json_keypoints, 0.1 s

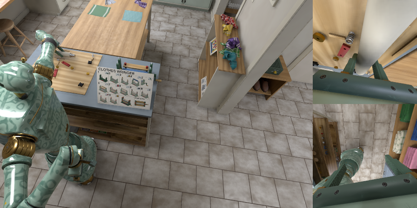R 340 -330 274, 1 -1 -100, 0 -100 1, 110. L -1 756 53, 54 -14 -83, 24 97 0, 42. Base. Camera 607 -566 1219, 13 53 -84, 99 -11 9
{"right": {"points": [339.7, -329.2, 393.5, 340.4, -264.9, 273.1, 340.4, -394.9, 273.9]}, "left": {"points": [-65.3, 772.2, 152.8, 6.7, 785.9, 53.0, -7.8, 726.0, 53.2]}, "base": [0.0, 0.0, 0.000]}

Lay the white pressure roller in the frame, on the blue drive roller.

{"right": {"points": [340.5, -330.8, 392.8, 341.0, -266.3, 272.5, 341.0, -396.3, 273.1]}, "left": {"points": [-22.0, 763.6, 191.8, 48.4, 772.2, 91.6, 36.0, 722.0, 91.9]}, "base": [-0.1, -0.1, 0.000]}
